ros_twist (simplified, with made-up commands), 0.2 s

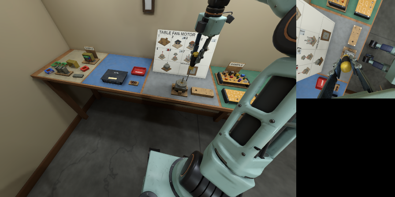R 554 15 237, 3 0 -100, -83 -56 -2, 31. Base. Camera -6 152 521, 61 14 -78, 22 -98 0

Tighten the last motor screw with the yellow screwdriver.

twist: {linear: {x: -0.002, y: 0.000, z: -0.004}, angular: {x: -0.05, y: -0.01, z: 1.44}}
gripper: {position: 0.000}
cmd_vel: {linear: {x: 0.000, y: 0.000}, angular: {z: 0.00}}
